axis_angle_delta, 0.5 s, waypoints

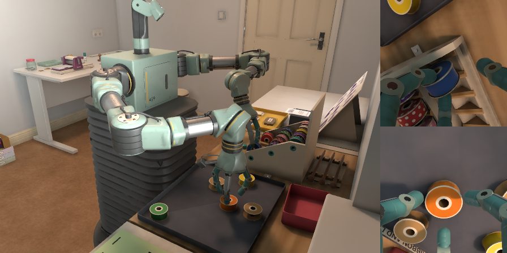R 539 -206 54, 0 0 -100, -29 96 0, 56, tips 0 -36 146, 32 18 147, -31 18 146. L 484 83 92, 38 -13 -92, -93 -9 -37, 46, tips 0 53 147, 18 -9 148, -19 -9 149. Base. Camera 862 -910 594, -51 77 -39, 83 55 1

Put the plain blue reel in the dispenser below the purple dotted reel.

right position: 0.0 0.1 -2.6; rotation: -0.66 -0.48 0.57 0.1; gripper: 5.5; thumb: 0.0 0.0 0.0; index: 0.0 0.0 0.0; middle: 0.1 0.0 0.0
left position: 0.1 0.0 -1.6; rotation: -0.13 0.13 0.98 0.6; gripper: 3.1; thumb: 0.0 0.0 0.0; index: -0.5 0.1 -0.2; middle: 0.5 0.1 -0.1
base: 0.0 0.0 0.0
